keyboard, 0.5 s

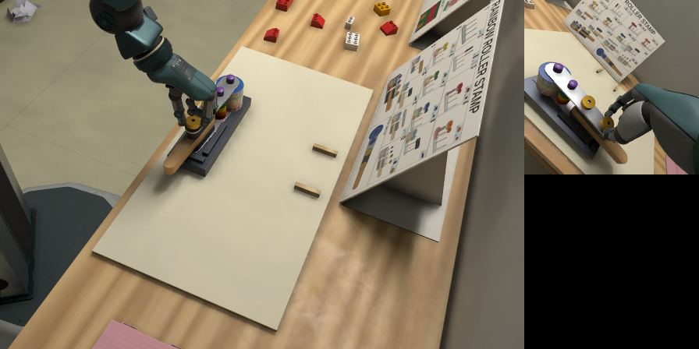R -60 656 647, 0 100 0, 96 0 -27, 10, tips 8 29 125, 21 63 125, 7 45 70. Base. Camera 763, 7 78 63, 100 -10 0

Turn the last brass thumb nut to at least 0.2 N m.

> z7 thumb -2 -17 3 index -4 16 3
